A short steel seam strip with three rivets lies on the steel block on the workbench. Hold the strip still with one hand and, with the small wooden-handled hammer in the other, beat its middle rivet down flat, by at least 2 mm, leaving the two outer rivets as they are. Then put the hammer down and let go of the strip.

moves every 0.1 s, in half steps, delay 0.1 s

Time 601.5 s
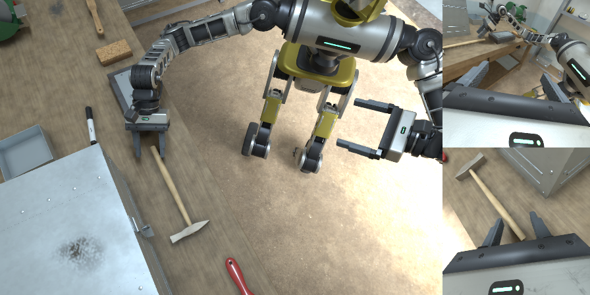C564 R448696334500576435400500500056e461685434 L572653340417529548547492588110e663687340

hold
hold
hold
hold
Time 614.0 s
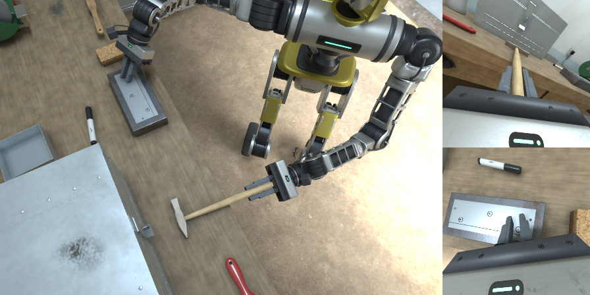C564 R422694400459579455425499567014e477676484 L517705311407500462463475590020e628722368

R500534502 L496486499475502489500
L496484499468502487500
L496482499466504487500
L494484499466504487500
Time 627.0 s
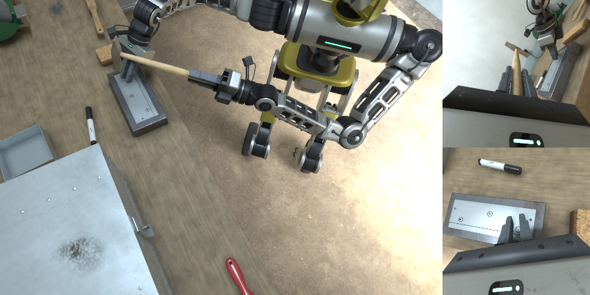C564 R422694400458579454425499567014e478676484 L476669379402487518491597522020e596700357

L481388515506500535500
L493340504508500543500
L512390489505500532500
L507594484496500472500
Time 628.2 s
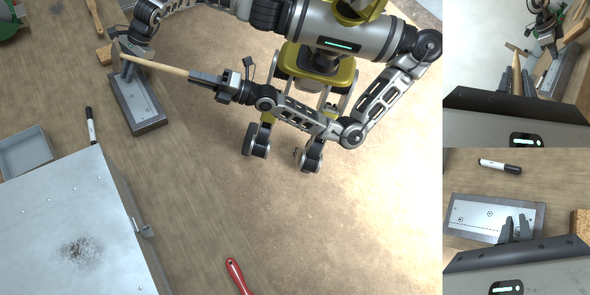C564 R422694400458579454425499567014e478676484 L476669379402487517491597522020e596700357

L479392517506500534500
L491338504508500543500
L512390489505502532500
L508592484496500472500
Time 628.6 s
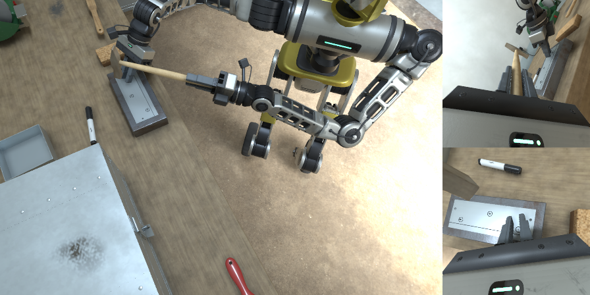C564 R422694400458579454425499567014e478676484 L474663380403481517485596523020e593700360

L497734495489498429500
L487600505497498472500
L481392515506500534500
L491338504509502545500
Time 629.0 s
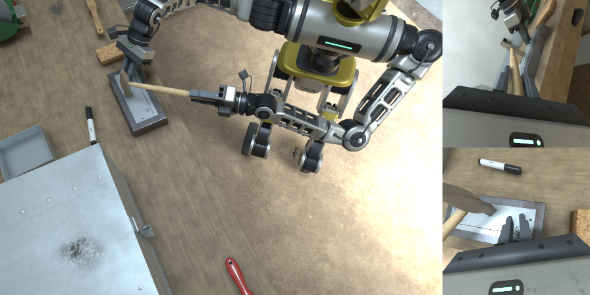C564 R422694400458579455425499567014e478676484 L475682379401498517502598520021e597702358

L512388491505502532500
L508592484496500472500e528500473
L497734495490498430500e534502471
L486600503496498472500e504504499
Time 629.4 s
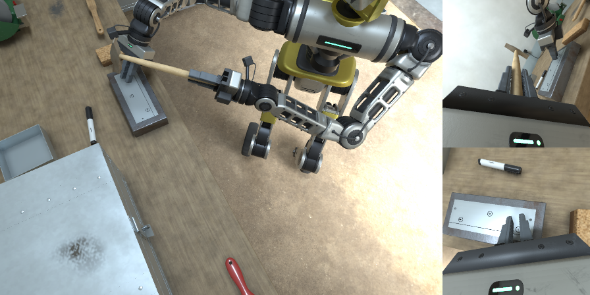C564 R422694400458579454425499567014e478676484 L476669379402488518492597522020e596699357

L479388515506500535500
L491338506509502545500
L512390491505502532500
L508592484496500472500
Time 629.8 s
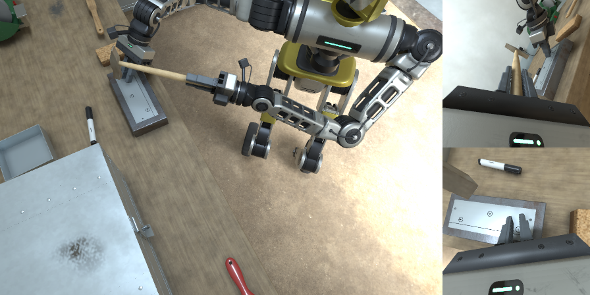C564 R422694400458579454425499567014e478676484 L474663380403481517485596524020e593699359

L496732493488498431500
L486600503496498472500
L481390517506500535500
L493338506509502545500
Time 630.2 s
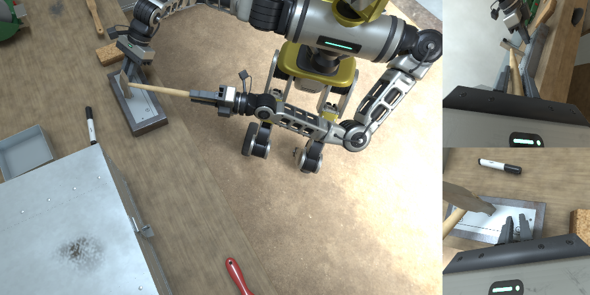C564 R422694400458579455425499567014e478676484 L475682379401499517502598520021e597701357

L512390491505502532500
L507594484496500472500
L494732493490500430500e534500471
L486600503496498472500e505500495
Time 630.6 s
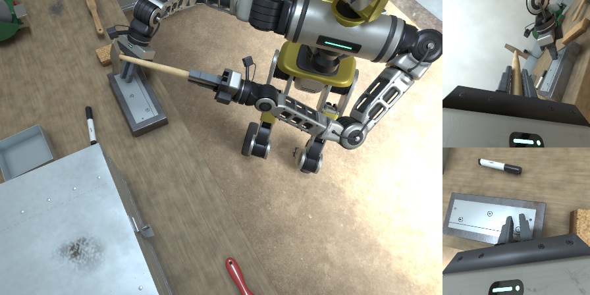C564 R422694400458579454425499567014e478676484 L476669379402487518492597522020e596700357

L479400517505500530500e469498526
L481384515506500527500e465488518
L493444506503500512500e485490506
L497498497500500500500e500500498
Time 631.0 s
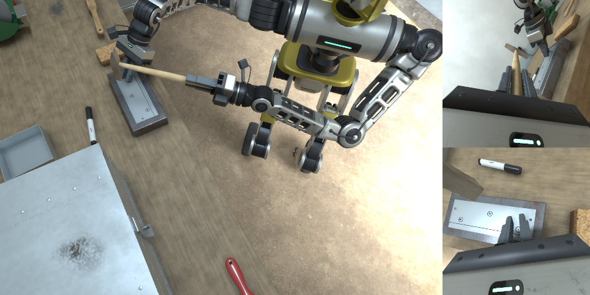C564 R422694400458579454425499567014e478676484 L473667381403485517489597523020e593699359

hold
hold
L508458492505500519500
L518448488506502523500
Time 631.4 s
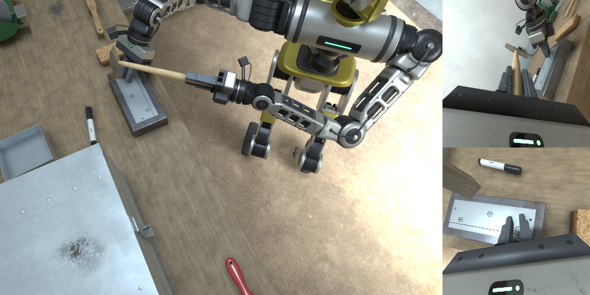C564 R422694400458579454425499567014e478676484 L473667381402486517490597522020e593699358

L508598490496500476500e529516491
L494738493490498430500e533518490
L484602502497500472500e504510507
L480394511505500532500e468494522
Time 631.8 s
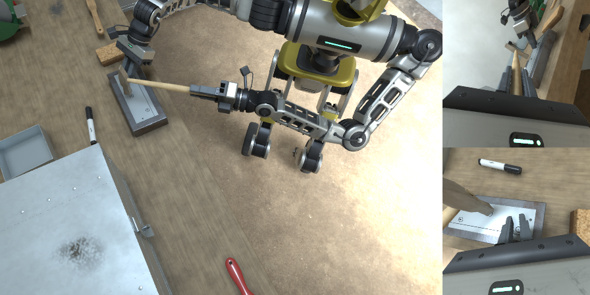C564 R422694400458579454425499567014e478676484 L476683379402500518504598520023e598701356

L493338504506500542500e465482510
L513388495505502530500e491490498
R500534502 L509592488497500472500e527508483
L497732495490498430500e534510480
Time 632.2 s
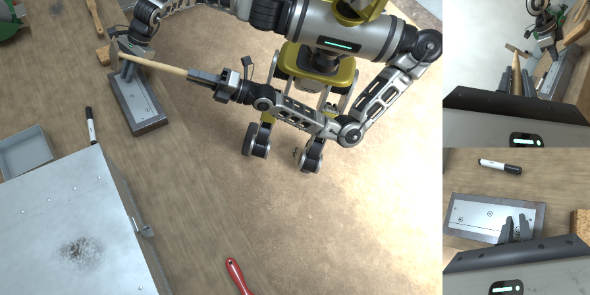C564 R422694400458579454425499567014e478676484 L476661380404477518481595524020e594700359

L484600502496498472500e502504501
L478394511505500532500e466494522
L493338504508502541500e466484512
L515388494505502532500e491492498
